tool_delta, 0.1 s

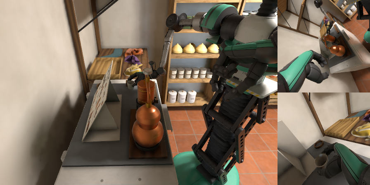R -53 616 1047, -73 51 -46, -53 0 85, 44, tips 15 17 124, 24 77 125, 6 75 125, -10 42 56, -22 42 51. L 200 226 345, -41 90 -12, 29 1 -96, 22, tips 15 -28 124, 24 -65 125, 7 -65 125, -10 -40 66, -21 -39 60. Base. Camera 1564, 0 55 83, 100 0 0

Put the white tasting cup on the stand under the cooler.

R496445495495501503486t501516497i499491499m500492498r500499501l500500500 L500500500500500500499t500500500i500500500r500500500l500500500 B500500500
